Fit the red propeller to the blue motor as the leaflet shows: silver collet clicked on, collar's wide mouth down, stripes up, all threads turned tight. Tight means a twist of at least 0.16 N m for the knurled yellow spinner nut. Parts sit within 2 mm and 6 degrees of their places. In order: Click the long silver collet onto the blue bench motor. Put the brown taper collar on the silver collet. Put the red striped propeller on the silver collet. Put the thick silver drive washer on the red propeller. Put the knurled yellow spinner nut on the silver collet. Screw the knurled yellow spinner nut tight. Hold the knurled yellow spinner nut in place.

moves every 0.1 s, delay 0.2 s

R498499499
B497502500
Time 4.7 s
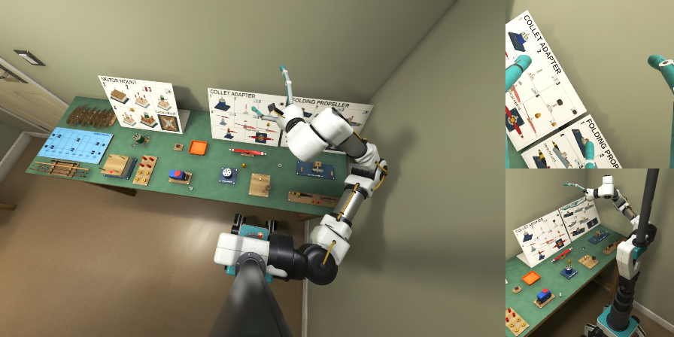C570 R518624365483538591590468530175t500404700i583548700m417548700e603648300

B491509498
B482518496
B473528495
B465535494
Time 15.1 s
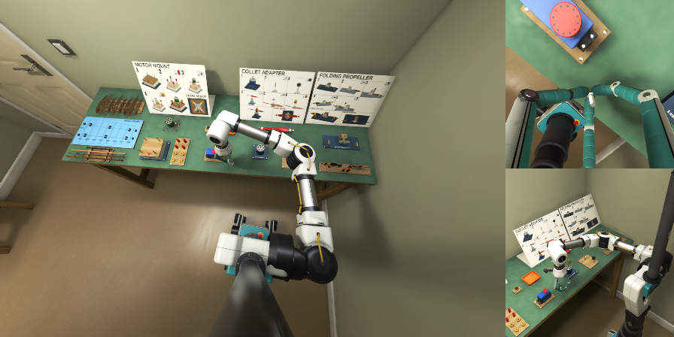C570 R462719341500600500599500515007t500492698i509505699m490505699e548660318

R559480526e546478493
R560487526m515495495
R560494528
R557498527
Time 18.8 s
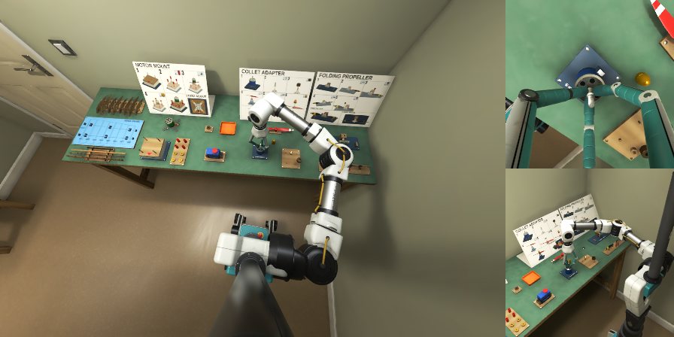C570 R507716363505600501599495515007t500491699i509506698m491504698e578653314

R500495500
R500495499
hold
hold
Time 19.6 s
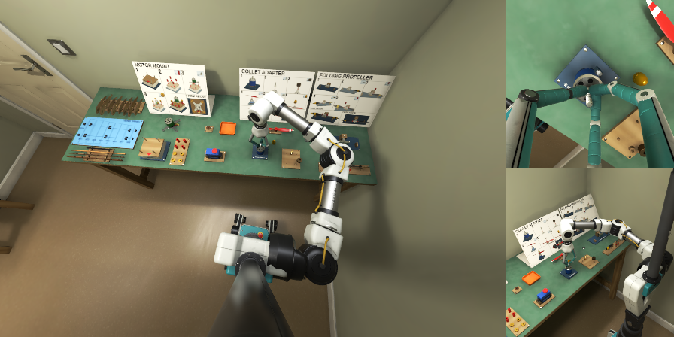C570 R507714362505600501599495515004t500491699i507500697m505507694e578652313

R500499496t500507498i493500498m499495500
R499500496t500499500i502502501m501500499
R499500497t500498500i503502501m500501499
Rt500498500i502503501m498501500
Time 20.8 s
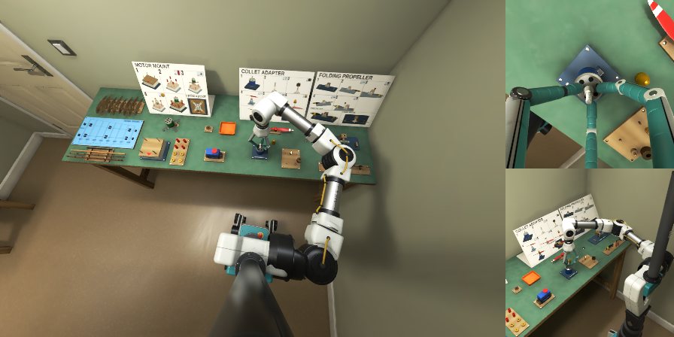C570 R507714362500600501599500515022t500483699i515509699m487511699e580653312

Rt500502500i498499500m502499500
R499500499t500504500i496498500m503498500
R498501498t500504500i496498500m503498500
Rt500504500i496498500m504498500
R499501499t500504500i496498500m503498500
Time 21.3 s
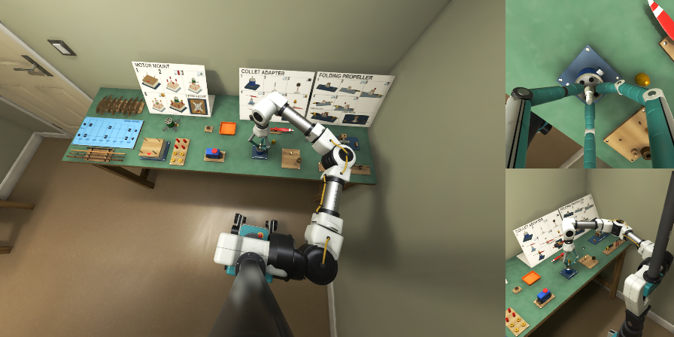C570 R507714362500600501599500515019t500485699i514508699m485509699e580653312

R499500499t500504500i496498500m503498500
Rt500504500i496497500m503498500
R499498499t500499500i501500500m504498500
R499496499t500502499i496498498m502498499
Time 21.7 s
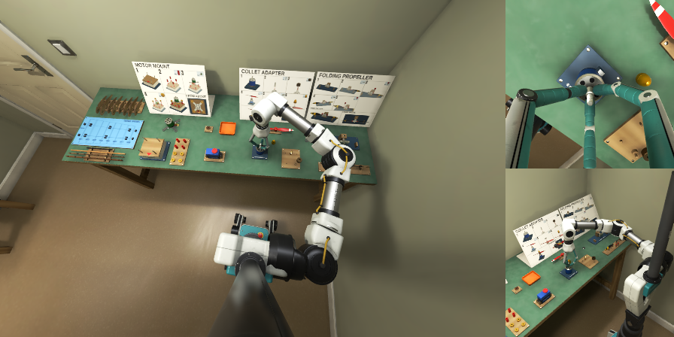C570 R507715362500600501599500515010t500489700i509506700m490506699e580653312

Rt500507497i491495496m507496497
Ri490494496
Ri491495497m507496497
Rt500508497i490494496m509495496
Ri489494496m510494496
Rt500509497i488493495m511494495
Rt500505499i494496498m505497498
R499497499t500499500i501500500m499500500
Rt500499500m499501500
Rt500498500i501501500m499501500
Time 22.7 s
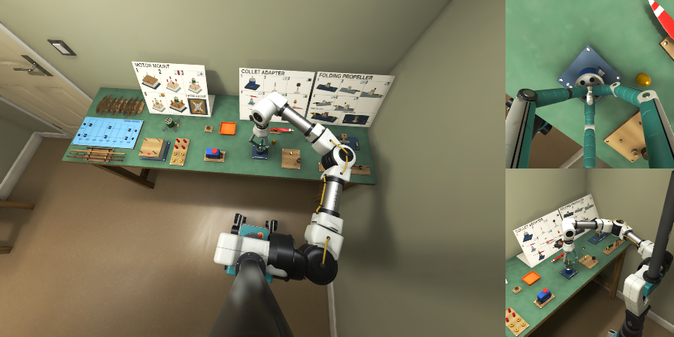C570 R507714362500600501599500515008t500490699i509505699m491505699e580653312

R499496499t500498500i502501500m498501500
R499491499t500497500i502502500m498501500
R502483498t500495500i505503500m496502500
R508476495502502500500t500490500i509505500m492505500
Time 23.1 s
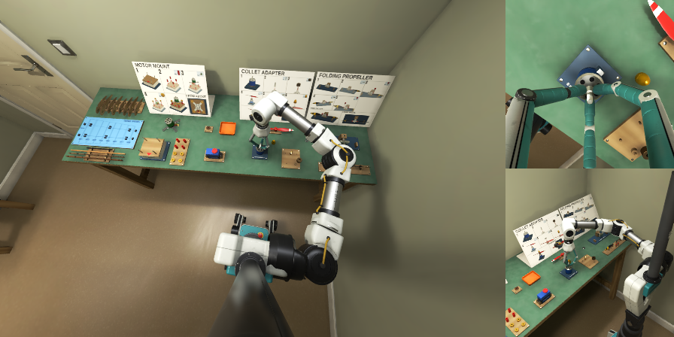C570 R507714362500600501599500515012t500488699i511506700m489506699e580653312

R520472490505504500500t500488500i511506500m489507500
R534473484508506499500t500491500m491505500
R547479478511509499500t500495500
R556488474513511499500
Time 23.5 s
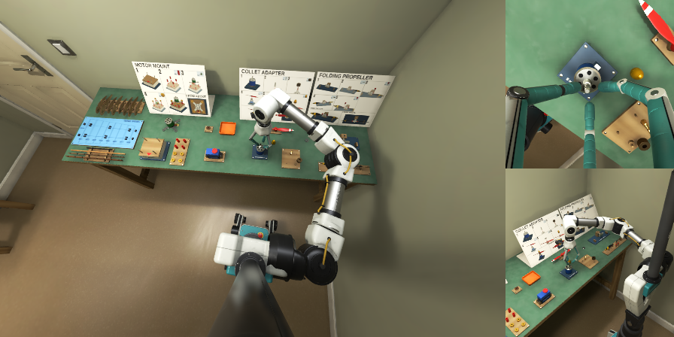C570 R510707361500600503599499513033t500477699i520511700m481511699e583650311

R560498472514512499500
R561508472515511499500
R559518473515511499500
R557526474515511500500
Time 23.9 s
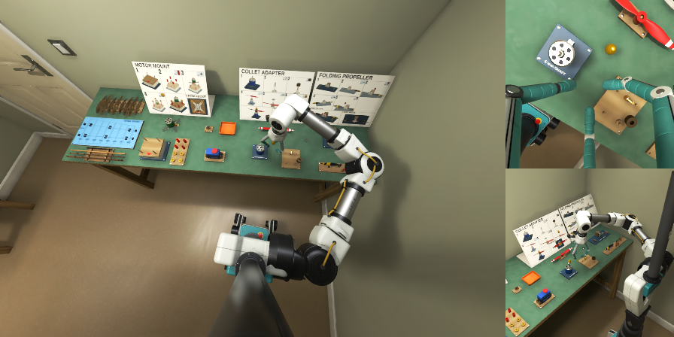C570 R527702354502598517600498501042t500472699i524514700m476514699e602647300

R555531474515511501500
R554533475515511501500
R549530477514510501500
R541526480512509501500
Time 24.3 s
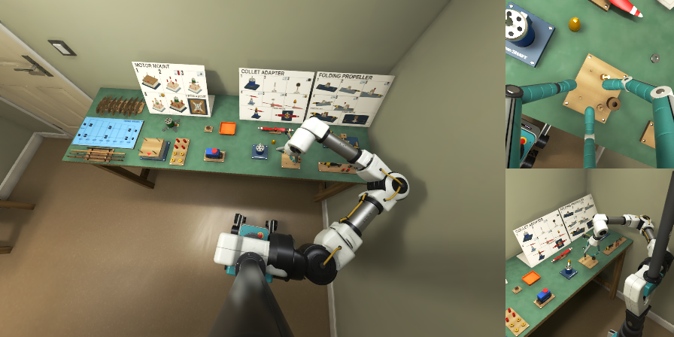C570 R547710347505594534599499488043t500472699i524514700m476514699e621652282

R528518486508506501500
R515510492
hold
hold
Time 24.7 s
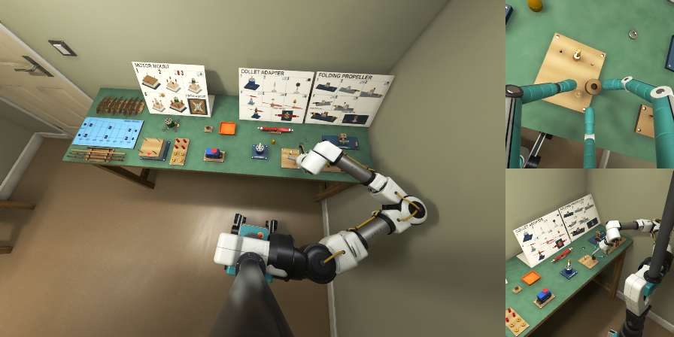C570 R561718342508588546598503478043t500472699i524514700m476514699e632658263

hold
R499499501497500501500
R500501503494500501500
R500503508488500502500
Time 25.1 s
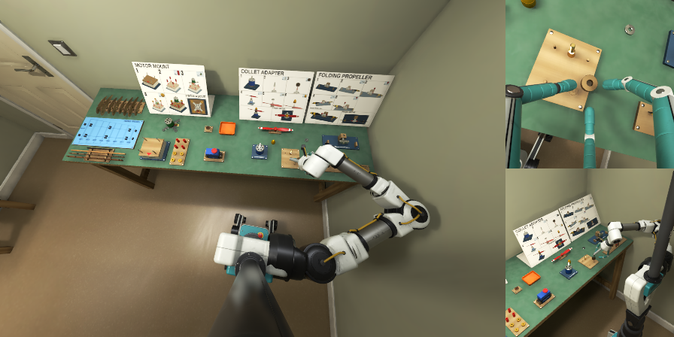C570 R564720341508587548597503477043t500472699i524514700m476514699e633658261

R500505511483500503500
R500506513479500504500
R501507514478500504500
R501509514477500504500
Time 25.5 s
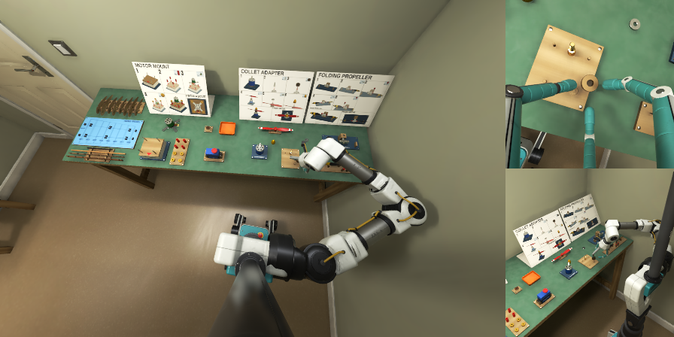C570 R564722343506592538597503477043t500472699i524514700m476514699e631658265

R501510514478500504500i499499500m501500500
R501513511482500503500t500501500i500500499
R500515508487500502500i500500499e489504516
R500515503i501500500
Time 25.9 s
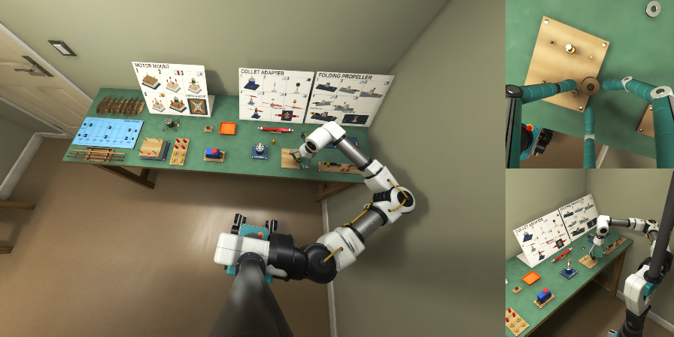C570 R564725346502599512597501476042t500472699i524514700m476514699e626659275

R499512501
hold
hold
R499500499
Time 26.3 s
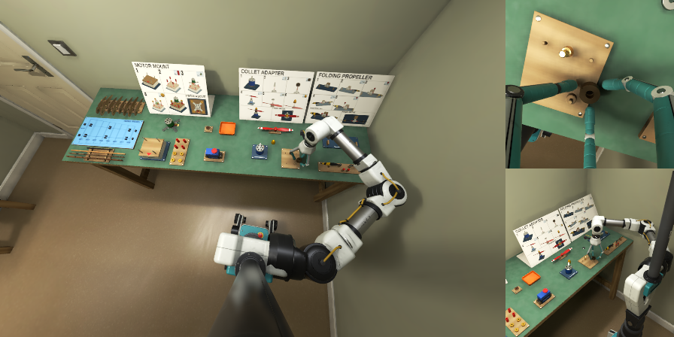C570 R565731347500600500597500476042t500473699i524513699m477514699e622661279

Rt500502500i497499500m502498500
R499499499t500504500i496498500m504497500
Rt500504500i496498500
Rt500504500i496498500m504498500
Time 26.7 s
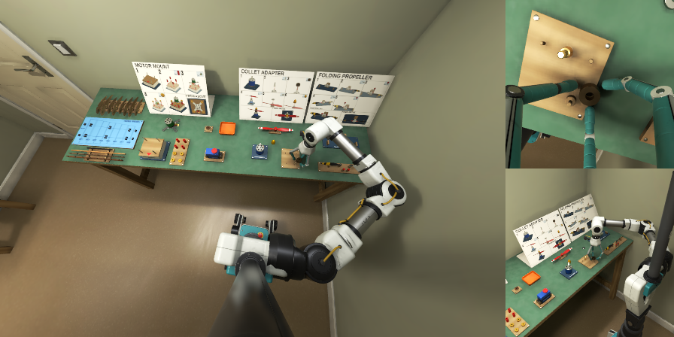C570 R565731347500600500597500476039t500474699i523513699m478513699e622661279

Rt500504500i496498500m504498500
Rt500504500i496498500m504498500
Rt500504500i496498500m504498500
Rt500501499i498499499m502499499
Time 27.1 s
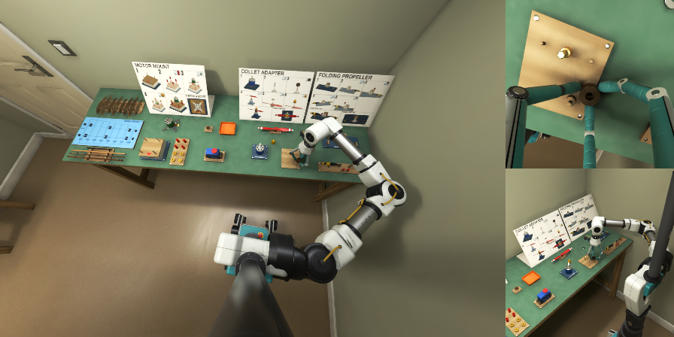C570 R565731347500600500597500476028t500480699i518510700m482510699e622661279

Rt500506498i492495497m508495497
Rt500510497i486492495m514492495
Rt500512496i484491494m516491494
hold
Rt500511497
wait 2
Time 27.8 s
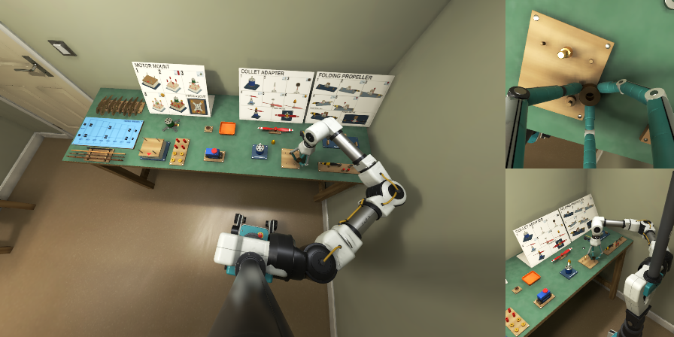C570 R565732347500600501597500476025t500482698i516510699m484510699e622661279

R499494499
R499488499
R497477500500499500500
R493467501500497500500
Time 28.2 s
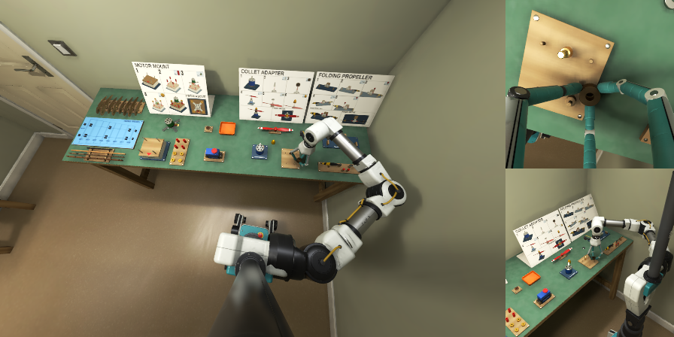C570 R565731347500600500597500476025t500481699i516510699m484510699e622661279

R484458503500493500500
R474455505500487500500
R462456508500481499500
R452460511500476499500
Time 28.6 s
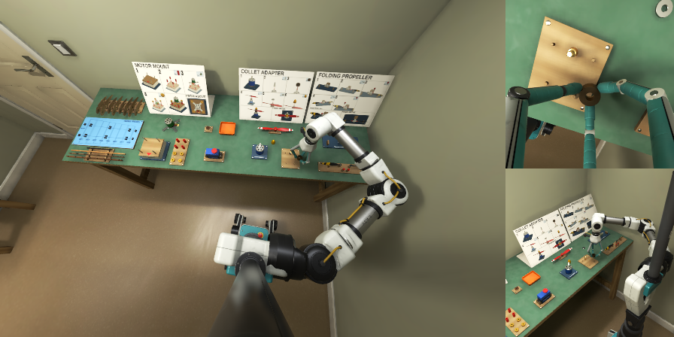C570 R564724348500600501597500478025t500481699i516510699m484510699e621658281

R445466513500472499500
R441471515500471500500
R439477515500470500500
R438483515500470500500
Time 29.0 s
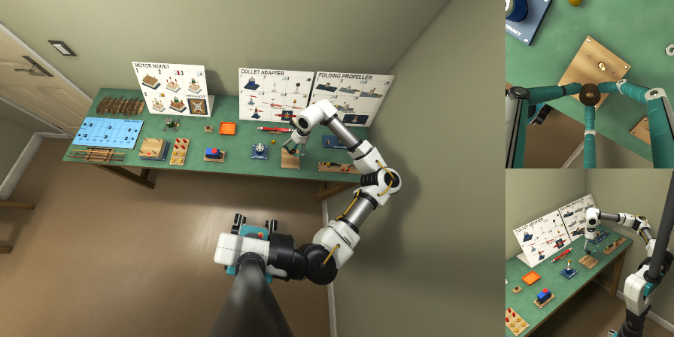C570 R549709351500600501600500504025t500481699i516510699m484510699e612652291

R436490515500470500500
R436496515500471500500
R439499515501473500500
R446501513501475500500
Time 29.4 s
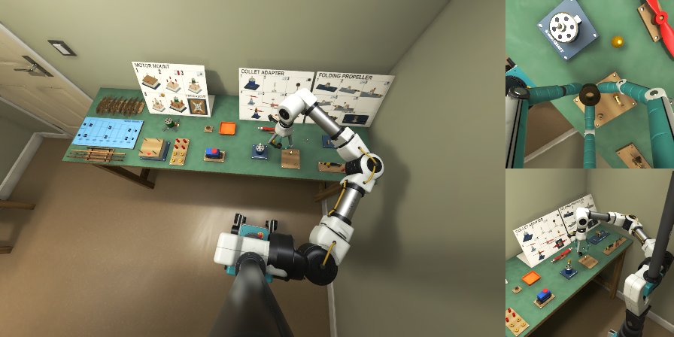C570 R529703356500600500592500538025t500481699i516510699m484510699e597648303

R458502509501481500500
R470502506501486500500
R483501503
hold
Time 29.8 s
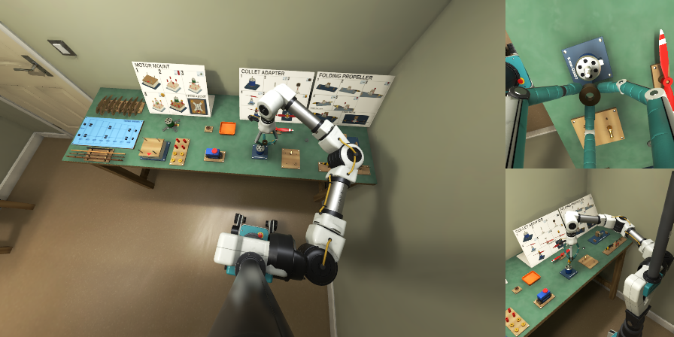C570 R511703361500600500577500564025t500481699i516510699m484510699e582648311

hold
hold
R500501499
R500504499
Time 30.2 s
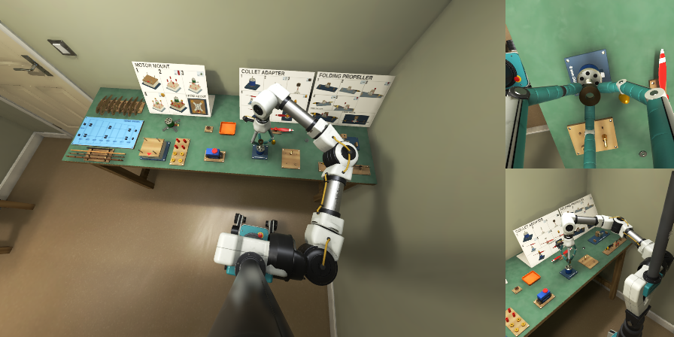C570 R507704362500600501573499568025t500481699i516510699m484510699e579648312

R500508499499500500500
R499511499
R499517499
R498522499
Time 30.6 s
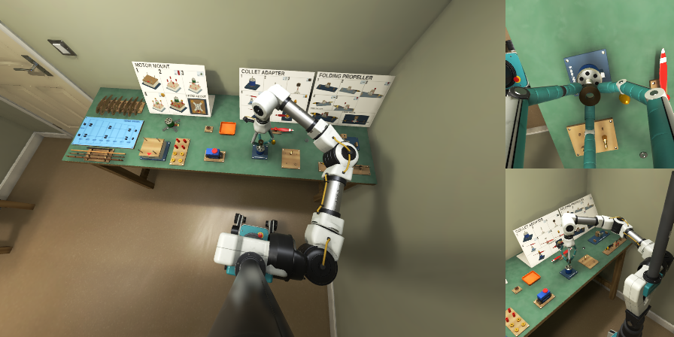C570 R507705362500600501573500568025t500481699i516510699m484510699e580648312

R499523499
R499520499
R499513499
hold
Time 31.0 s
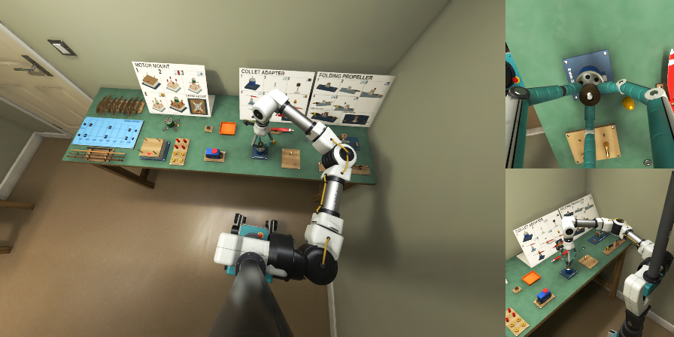C570 R507711362500600500573500568025t500481699i516510699m484510699e580652312

hold
hold
Rt500508498i489493496m511493496
R499498499t500503499i496498499m504498499
Rt500499500i501500500m499500500
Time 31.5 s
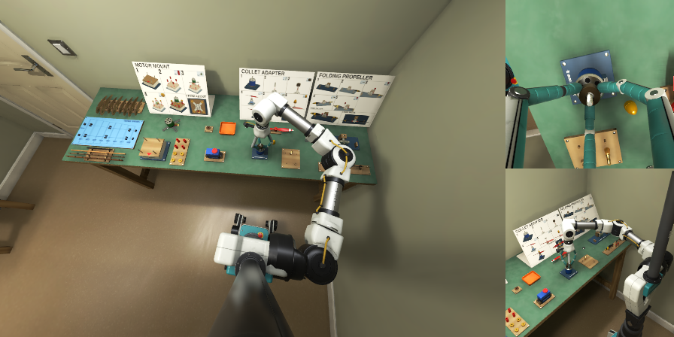C570 R507716362500600500573500568025t500481699i516509699m484509699e580654312

Rt500499500i501501500m499501500
R499494499t500498500i501501500m498501500
R499488500t500500499i499500500m500500499
R502478502502501500500t500497500i502501500m498501500
R506472507503502501500t500494500i505503500m495503500
R514469515507505501500t500494501i506503500m494503501
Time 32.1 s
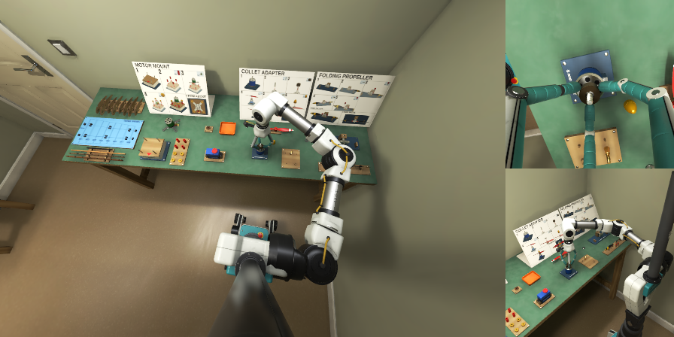C570 R507714362500600500573500568030t500479699i518511699m482511699e580653312

R522471524510507501500
R530483533515510502500
R536496539517511503500
R538512541519512504500
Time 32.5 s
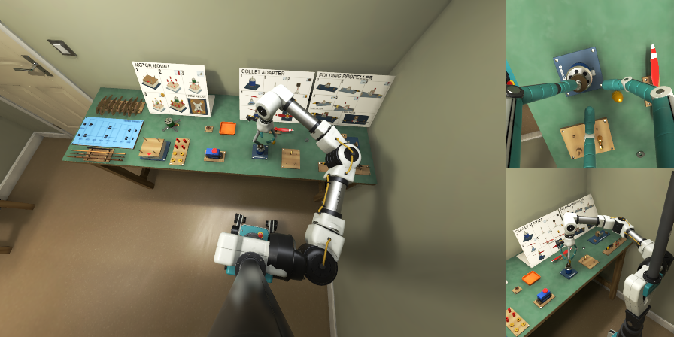C570 R511705367499600506576497565042t500473699i524513699m477513699e583648311

R537522540519512504500
R533528537519512504500
R529529532517511504500
R522524525514508504500
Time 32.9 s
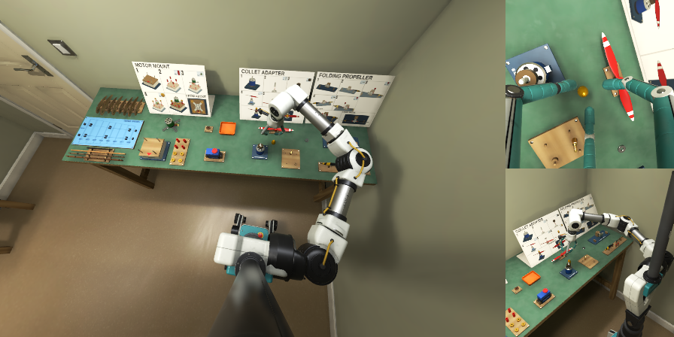C570 R523707382497596526584488552042t500472699i524514699m476514700e593650306

R515517517510505503500
R508508509
hold
R500500500501501500500
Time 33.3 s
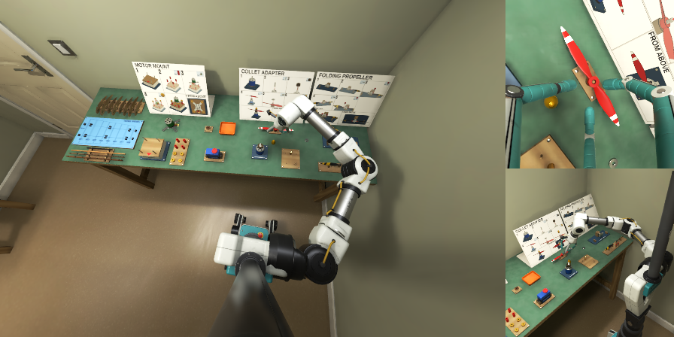C570 R532715393496590542590484541042t500472699i524514699m476514700e600656302

hold
hold
hold
R498500501497500499500
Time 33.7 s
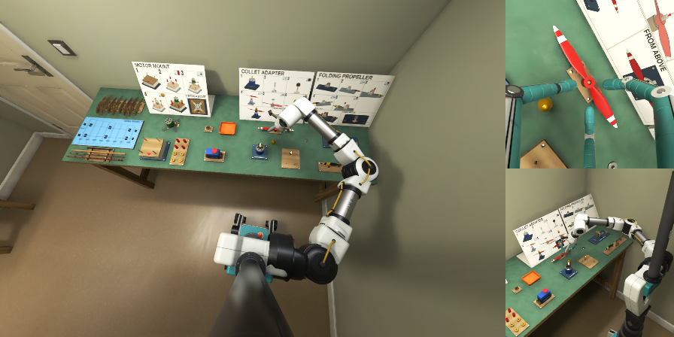C570 R533716394496589545591484539042t500472699i524514699m476514700e600657301

R498501503494500499500
R498503507488500499500
R498505510484500499500
R497507513480500499500
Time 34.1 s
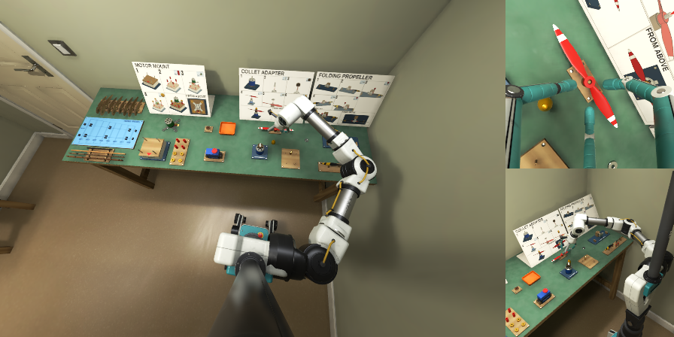C570 R533717394497591542590485540042t500472699i524514699m476514700e599657302

R497509514478500498500
R497511513478500498500
R497512511480500498500m501500500
R497514508485500499500t500504499i494497499m506497499
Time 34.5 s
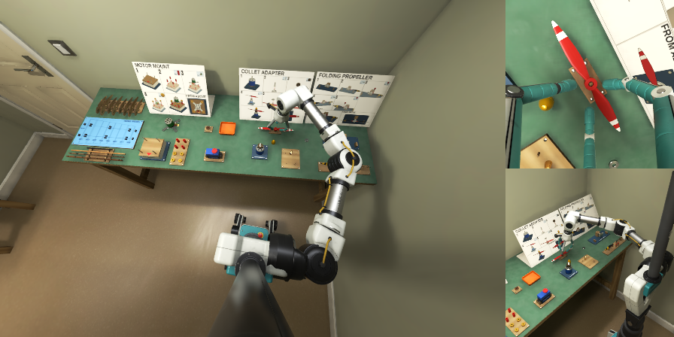C570 R532720397498598522590492542042t500472699i524514699m476514700e586656309

R498515505490500499500t500501500i499500500m501500500
R499514502t500504499i495497499m505497499
R500510500t500499501i502501501m498501501
R500505499
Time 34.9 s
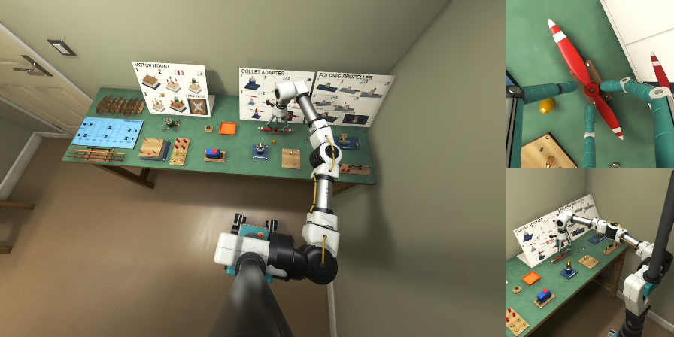C570 R532725399499600501590500543036t500475699i521512699m480512699e569655316

hold
hold
Rt500503500i497498500m503498500
Rt500506500i495497500m505497500
Rm505497500
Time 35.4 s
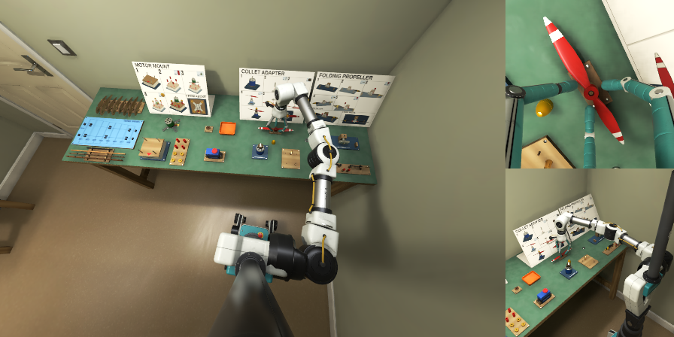C570 R532728399500600500590500543039t500474700i522513700m478513700e567657316

Rt500506500i495497500m505497500
Rt500506500i495497500m505497500
Rt500506500i495497500m505497500
Rt500506500i499500500m506497500
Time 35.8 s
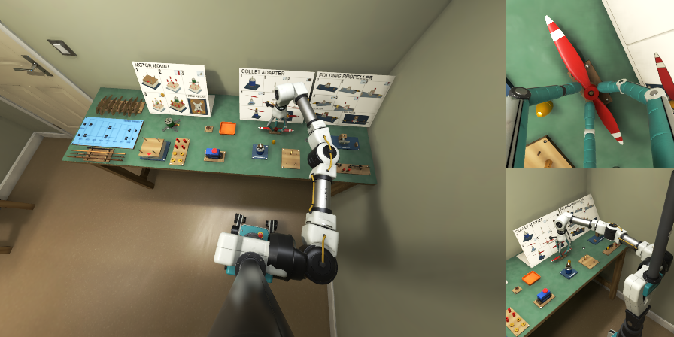C570 R532728399500600500590500543024t500481700i516509700m484509700e567657316

Rt500506499m506497499
Rt500502499i496497498m504499498
Rt500505498i489493496m508495497
Rt500509497i485491495m512493495
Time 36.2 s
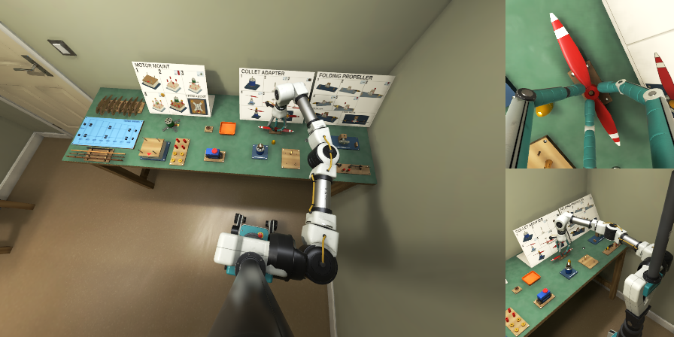C570 R532727399500600500590500543019t500486700i517510701m488507701e567657316

hold
Rt500508497i488494496m510496496
Rt500506498i491495497m509497497
hold
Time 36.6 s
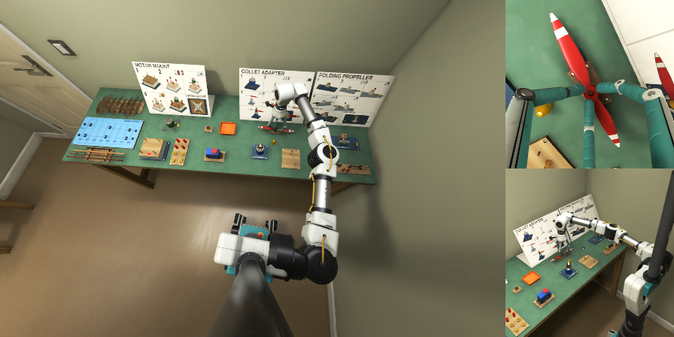C570 R532728399500600500590500543017t500486700i515509700m488506700e567657316

Ri491494497m509496497
Ri490494497
hold
hold
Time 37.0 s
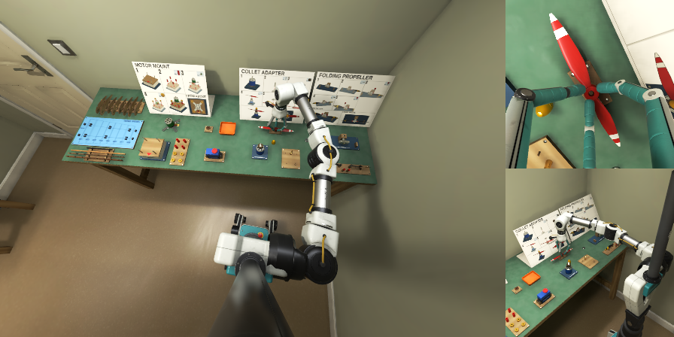C570 R532728399500600500590500543017t500487699i515509700m488507700e567657316

R499499498
hold
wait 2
R499495498
R499491498
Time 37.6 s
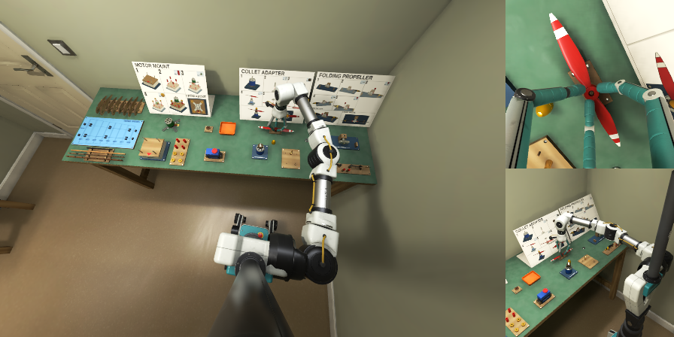C570 R532728399500600500590500543017t500487699i515509700m488507700e567657316

R499481498
R498472497
R495460494
R491451488
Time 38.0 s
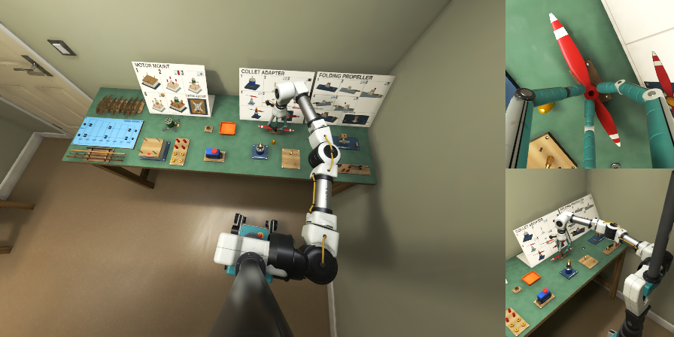C570 R532724399500600500590500543017t500487699i515509700m488507700e567656316

R485449478500499500500
R478454468499498500500
R472467458499497500500
R467478452499497500500i489493496m510497497
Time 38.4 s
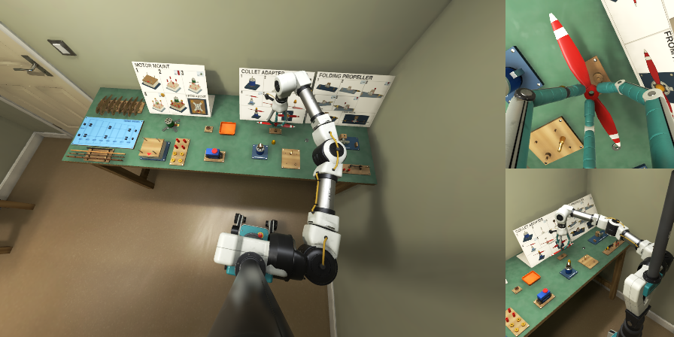C570 R529709395500600501590500544017t500487699i515509700m488507700e569649315

R463490446499497500500t500507498i488493496m511496496
R462496444499497500500i487492495m512495496
R463500446t500508497
R467502451499498500500
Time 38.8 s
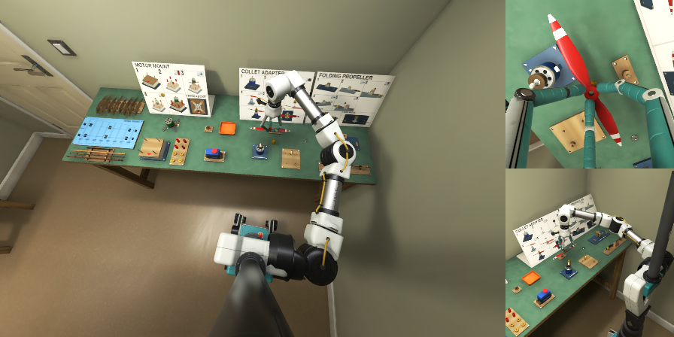C570 R519702379500600501588500547017t500487699i515509700m488507700e576646313

R474503462499498500500
R482503473t500506498i488494496m510496496
R489501484t500505499i490495497m509497497
hold
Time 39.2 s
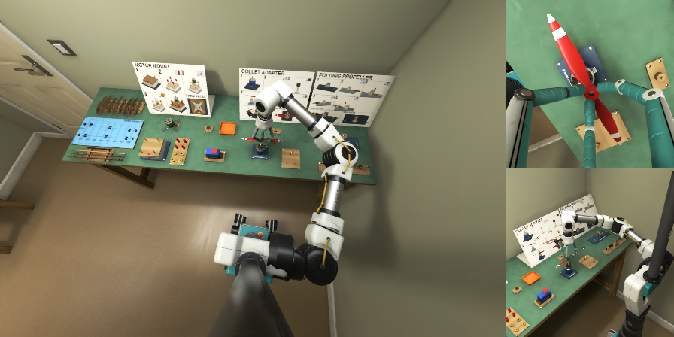C570 R509703364500600501587499549017t500487699i515509700m488507700e579648313

hold
Ri489495496
hold
hold
hold
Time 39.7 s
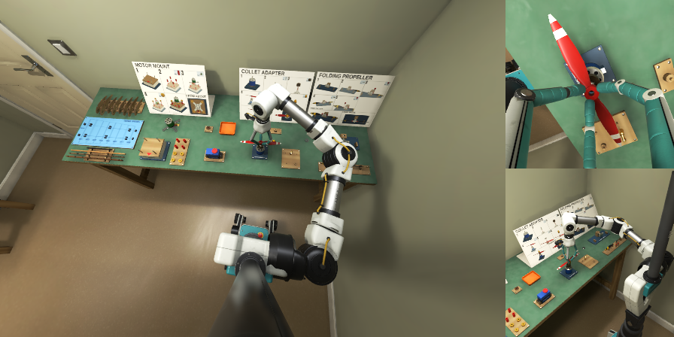C570 R507703361500600500587500549017t500486699i516509700m488507700e579649313

R499501499
R499503500
R499506500
R499509500
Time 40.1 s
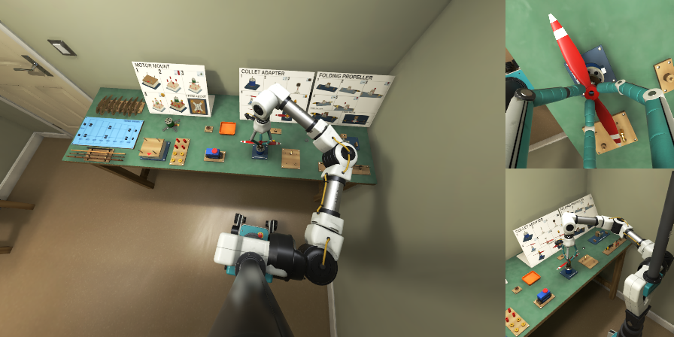C570 R507704361500600500587500549017t500487699i515509700m488507700e579649313

R499513499
R499516499
R499514499
R499511499
